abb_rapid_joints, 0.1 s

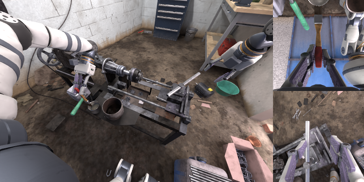R joints 140 24 51 71 116 55 67, 606 -162 307, 32 11 -94, -45 -86 -25, 60. L joints 131 53 35 73 -53 -108 11, 277 423 232, -80 -10 -59, 12 -99 0, 17. Torso joints 370. Camera 138 32 599, 56 26 -78, 43 -90 0
T_ROB_R: MoveAbsJ [139.8,23.6,51.4,71.1,116.0,55.3,66.9], vmax, fine, tool0;
T_ROB_R: g_MoveTo 60.0;
T_ROB_L: MoveAbsJ [131.2,53.3,34.6,72.6,-52.8,-108.4,11.3], vmax, fine, tool0;
T_ROB_L: g_MoveTo 17.1;
Set_torso [369.6];

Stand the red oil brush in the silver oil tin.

T_ROB_R: MoveAbsJ [139.9,23.6,51.4,71.1,116.0,55.4,66.9], vmax, fine, tool0;
T_ROB_L: MoveAbsJ [130.8,53.3,34.6,72.7,-52.9,-107.8,11.3], vmax, fine, tool0;
T_ROB_L: g_MoveTo 0.2;
